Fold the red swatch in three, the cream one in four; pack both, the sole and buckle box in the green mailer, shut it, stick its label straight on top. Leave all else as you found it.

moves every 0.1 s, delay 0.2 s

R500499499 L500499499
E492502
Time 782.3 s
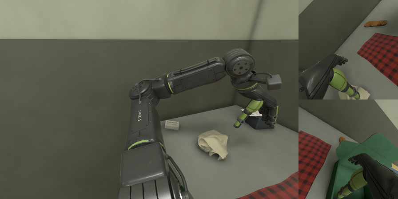C524 R601555235500600500600500507096t515488623i521606624m504606625r487607622l472604602e578524158 L586564340500600500400500493096t515512623i521394624m504394625r487393622l472396602e495545357 E586524

E472507
E442513
E410521
E382527
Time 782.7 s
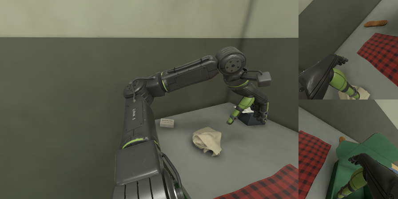C526 R598554250500600500598500522096t515488623i521606624m504606625r487607622l472604602e587523171 L568564351500600500402500478096t515512623i521394624m504394625r487393622l472396602e475544355 E577526

E362532
E350535
E348536
E356534
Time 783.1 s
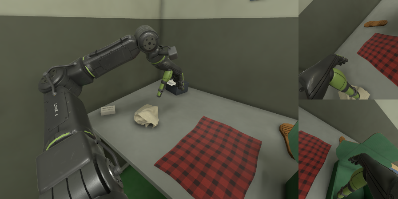C534 R567551302500600500568500573096t515488623i521606624m504606625r487607622l472604602e602520230 L485560369500600500432500427096t515512623i521394624m504394625r487393622l472396602e407541319 E543534

E374529
E402523
E435515
hold
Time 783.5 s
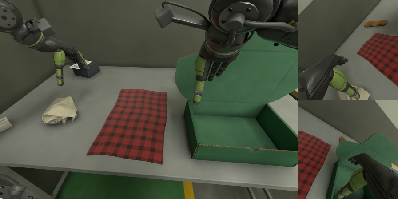C541 R519548327500600500522500598096t515488623i521606624m504606625r487607622l472604602e586517282 L415557343500600500478500402096t515512623i521394624m504394625r487393622l472396602e372538260 E513541

hold
hold
hold
hold
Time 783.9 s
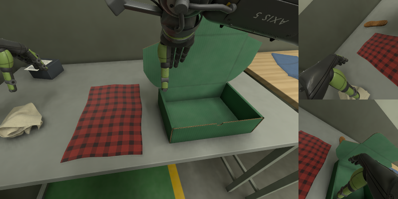C542 R511547328500600500514500599096t515488623i521606624m504606625r487607622l472604602e582516289 L406557336500600500486500401096t515512623i521394624m504394625r487393622l472396602e370538250 E508542

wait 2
R501498499 L501497499
R501494499e499495500 L501493499e500496500
R501488499e499488500 L501488499e500490500
R501483499e499483501 L501482499e500485500
R501479499e499480500 L501478500e500480500
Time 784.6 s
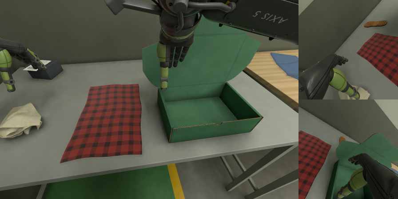C542 R511547328500600500514500599096t515488623i521606624m504606625r487607622l472604602e582516289 L406556335500600500486500401096t515512623i521394624m504394625r487393622l472396602e370537250 E508542

R501475499e498478499 L501474500e501475499
R501476499e498479500 L501476499e501477499
R501479499e499480501 L501478499e500481500
R501479499e499479500 L501478499e500481501
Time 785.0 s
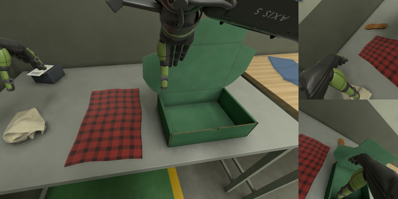C542 R511545328500600500514500599096t515488623i521606624m504606625r487607622l472604602e581514288 L406555335500600500486500401096t515512623i521394624m504394625r487393622l472396602e371534249 E508542

R501480499e499480500 L501479500e500482501
R501481499e499481501 L501481499e499483501
R501478499e499480501 L501479499e500481500
R501479499e499479500 L501479499e500481500
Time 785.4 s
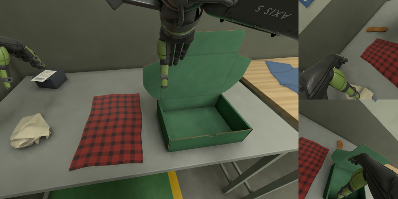C542 R511546328500600500514500599096t515488623i521606624m504606625r487607622l472604602e581515289 L406555336500600500486500401096t515512623i521394624m504394625r487393622l472396602e370534249 E508542

R501480499e499480500 L501479499e500481500
R501481499e499481500 L501480499e500483501
R501480499e499481500 L501480499e500482500
R501480499e499481500 L501480499e500482500
